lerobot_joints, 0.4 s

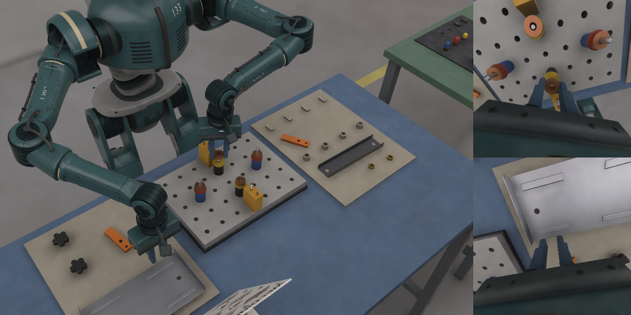R joints 80 46 -89 76 -95 83 31, 543 -301 918, 0 0 -100, 0 -100 0, 20. L joints 90 17 -98 103 89 -81 56, 392 0 960, -1 -2 -100, -51 -86 2, 27. Torso joints 433. Base. Camera 1176 -602 1971, -53 45 -72, 63 78 3
{"right_j1.pos": 80.2, "right_j2.pos": 45.5, "right_j3.pos": -89.2, "right_j4.pos": 76.0, "right_j5.pos": -95.1, "right_j6.pos": 82.5, "right_j7.pos": 30.7, "right_grip.pos": 18, "left_j1.pos": 90.4, "left_j2.pos": 16.7, "left_j3.pos": -97.7, "left_j4.pos": 102.7, "left_j5.pos": 89.1, "left_j6.pos": -81.5, "left_j7.pos": 55.5, "left_grip.pos": 24, "t1.pos": 432.5, "forward.pos": 0.0, "left.pos": 0.0, "turn_left.pos": 0.0}

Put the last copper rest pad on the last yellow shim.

{"right_j1.pos": 80.2, "right_j2.pos": 45.5, "right_j3.pos": -89.2, "right_j4.pos": 76.0, "right_j5.pos": -95.1, "right_j6.pos": 82.5, "right_j7.pos": 30.7, "right_grip.pos": 18, "left_j1.pos": 88.4, "left_j2.pos": 16.2, "left_j3.pos": -99.1, "left_j4.pos": 101.8, "left_j5.pos": 87.0, "left_j6.pos": -80.0, "left_j7.pos": 55.3, "left_grip.pos": 0, "t1.pos": 432.6, "forward.pos": -0.1, "left.pos": -0.1, "turn_left.pos": 0.0}
